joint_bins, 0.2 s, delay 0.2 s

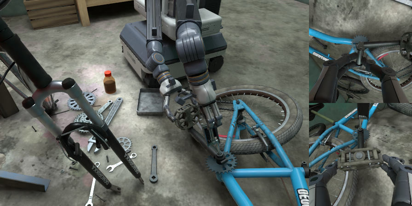R joints -65 73 274 61 -33 27, 295 643 207, -13 86 -50, 98 5 -17, 97, tips 0 -58 146, 12 56 147, -12 57 147. L joints 61 91 235 -20 -82 22, 319 815 321, -21 30 -93, -18 -95 -26, 8, tips 0 9 145, 12 -13 146, -12 -18 146. Torso joints 25. Camera 681 1176 821, -32 -68 -66, -90 43 0

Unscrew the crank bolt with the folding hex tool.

128 128 128 128 128 128 167 128 128 128 128 128 128 128 128 128 130 129 126 131 131 206 0 128 128 128 128 128 128 128 128 128 128
